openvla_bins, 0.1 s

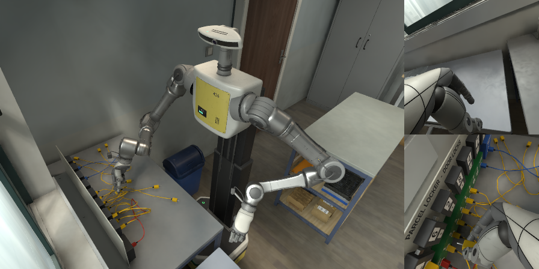R -413 271 1209, 5 99 -15, -59 15 80, 5, tips 16 35 135, 17 64 136, 7 48 68, -11 47 60. L 135 452 1114, -21 74 64, 30 -57 76, 18, tips 15 -27 135, 16 -75 136, 7 -47 80, -11 -43 72. Base. Camera 1146, 4 -79 -61

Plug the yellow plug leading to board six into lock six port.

122 139 128 127 133 130 0 128 129 128 128 127 128 128 128 128 128 128 128 128 128 128 128 128 128 44 128 128 128 128 128 128 128 128 128 128 128 128 128 128 128
